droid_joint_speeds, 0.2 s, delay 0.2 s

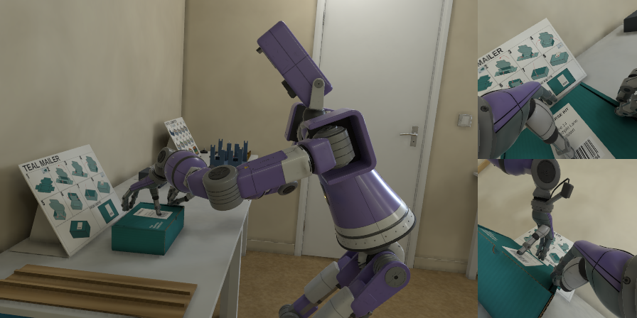R joints 38 41 -34 118 -22 -32 61, 557 -129 872, 68 19 -70, 68 19 71, 0, tips 14 46 122, 22 53 126, 4 50 125, -13 51 121. L joints 95 17 -71 79 43 -63 46, 634 -35 873, 1 -11 -99, -96 29 -4, 96, tips 15 7 124, 21 -104 125, 4 -105 126, -12 -106 122. Torso joints 394. Base. Camera 312 1285 1314, 1 -98 -19, -100 -2 6

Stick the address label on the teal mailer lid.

[0.00, 0.00, 0.00, 0.00, 0.00, 0.00, 0.00, 1.00, 0.000, -0.013, 0.009, -0.002, 0.004, 0.005, 0.004, 0.006, 0.002, 0.000, 0.000, 0.000, -0.01, 0.03, 0.00, 0.08, -0.02, -0.03, 0.04, 0.00, 0.000, 0.012, -0.003, 0.000, 0.000, 0.000, 0.000, 0.000, 0.000, 0.000, 0.000, 0.000, 0.000, 0.000, 0.000, 0.00]
